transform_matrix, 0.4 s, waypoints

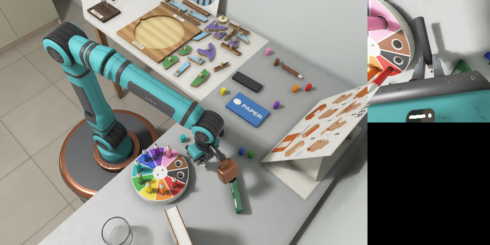R 578 -76 66, -4 -7 -100, 52 85 -8, 19. Base. Camera 704 -513 1027, -22 50 -84, 92 39 -1
matrix: -0.856 0.515 -0.040 0.578 0.517 0.853 -0.068 -0.076 -0.001 -0.079 -0.997 0.066; gripper: 0.019
base: 0.000 0.000 0.000

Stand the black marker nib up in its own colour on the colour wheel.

matrix: -0.664 0.737 0.126 0.569 0.627 0.641 -0.443 -0.093 -0.407 -0.215 -0.888 0.118; gripper: 0.013
